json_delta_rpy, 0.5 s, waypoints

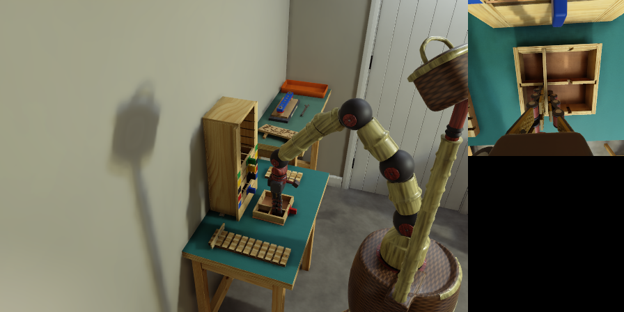R 586 22 39, -1 0 -100, 28 -96 0, 5. Base. Camera -131 1192 1268, 53 -64 -56, -78 -62 -3

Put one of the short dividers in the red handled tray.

{"arm": {"position": {"x": -0.7, "y": 0.1, "z": -10.5}, "rotation": {"roll": 0.0, "pitch": 0.2, "yaw": 0.0}, "grip": 0.00}, "base": {"forward": -0.2, "left": 0.1, "turn_left": 0.0}}
